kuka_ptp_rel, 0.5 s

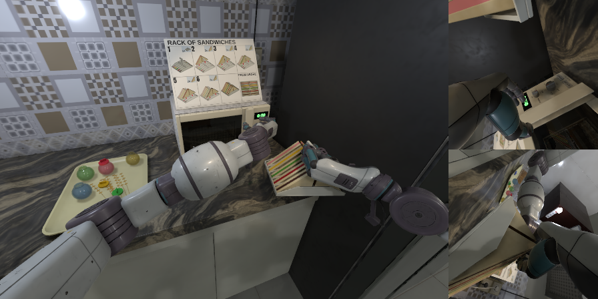R joints 63 84 -51 131 -81 -18 70, 682 -275 243, 100 3 9, -4 99 13, 0, tips 22 48 152, 25 69 154, 9 56 78. L joints 89 11 -65 88 -10 -51 -21, 944 -149 209, 95 31 -9, -31 95 0, 56, tips 22 -20 153, 30 -96 155, 6 -96 154. Torso joints 440. Base. Head -1 32. Camera 225 -2 527, 85 -2 -53, -2 -100 0

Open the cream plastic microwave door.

L: PTP_REL {A1 -0.01, A2 0.11, A3 0.02, A4 0.18, A5 0.06, A6 -0.07, A7 -0.04}
L: GRIP(56.2)
